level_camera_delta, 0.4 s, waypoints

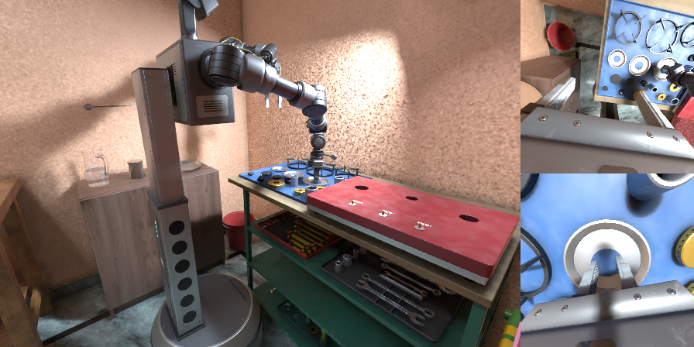R 282 420 1189, 0 100 0, -10 0 -99, 33. L 75 43 1473, 0 100 0, 56 0 -83, 110. Base. Camera 436, -1 30 95, 100 2 0

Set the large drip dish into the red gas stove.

R500460490500499500503 L501500502 B500500501
